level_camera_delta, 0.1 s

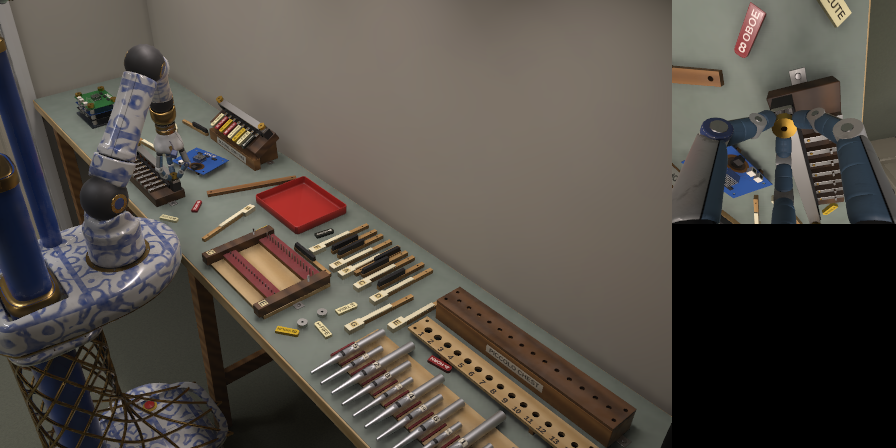R -523 1067 1835, -1 100 1, -99 -1 12, 20, tips 0 -18 146, 15 9 145, -15 8 145. Base. Camera 1153, -1 57 82, 100 2 0

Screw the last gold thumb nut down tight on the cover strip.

R500499499499556500485t500513494i486492492m515492492 B500500500
